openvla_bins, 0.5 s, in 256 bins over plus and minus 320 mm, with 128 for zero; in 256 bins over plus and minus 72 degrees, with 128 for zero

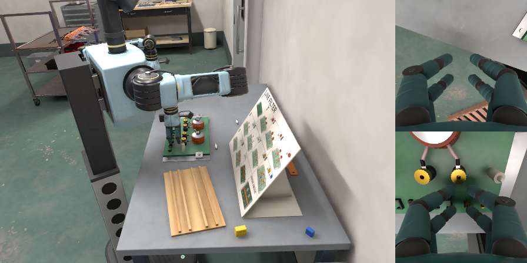R -100 32 1226, 7 85 52, -1 52 -85, 15, tips 19 -15 131, 19 16 132, -19 15 131, -19 -16 131. L -229 -261 1523, 6 85 52, 33 48 -81, 25, tips 19 20 131, 19 -20 131, -19 -20 131, -19 20 131. Base. Camera 713, -6 -85 -53

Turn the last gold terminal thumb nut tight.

129 124 134 128 128 128 32 128 128 128 128 128 128 128 128 128 128 128 128 129 128 127 128 128 128 56 128 128 128 128 128 128 128 128 128 128 128 128 128 128 128
